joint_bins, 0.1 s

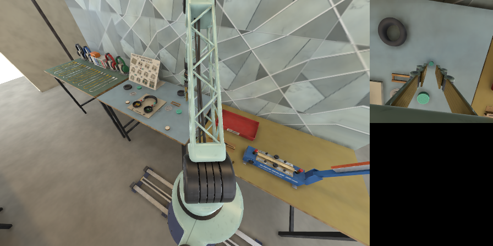R joints 57 51 97 1 32 33, 476 -686 54, 0 0 -100, -100 1 0, 31. Torso joints 205. Base. Camera 21 143 792, 34 -57 -75, -86 -52 0

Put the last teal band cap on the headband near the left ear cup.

128 128 128 128 128 128 45 128 128 128 128
